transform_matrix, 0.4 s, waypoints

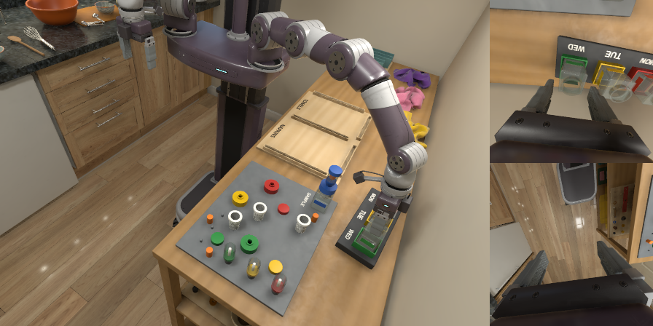R 326 -126 1196, 0 0 -100, 0 100 0, 94. L 314 728 1002, 2 16 -99, -99 13 0, 66. Base. Camera 940 590 1641, -65 -31 -69, -52 85 10
right matrix: -1.000 0.000 -0.002 0.326 0.000 1.000 -0.002 -0.126 0.002 -0.002 -1.000 1.196; gripper: 0.094
left matrix: -0.131 -0.991 0.025 0.314 -0.978 0.133 0.161 0.728 -0.163 -0.003 -0.987 1.002; gripper: 0.066
base: 0.000 0.000 0.000

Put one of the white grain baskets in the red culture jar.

right matrix: -1.000 0.000 -0.003 0.326 0.000 1.000 -0.001 -0.127 0.003 -0.001 -1.000 1.196
left matrix: -0.139 -0.990 0.023 0.337 -0.979 0.141 0.150 0.650 -0.152 -0.002 -0.988 1.016
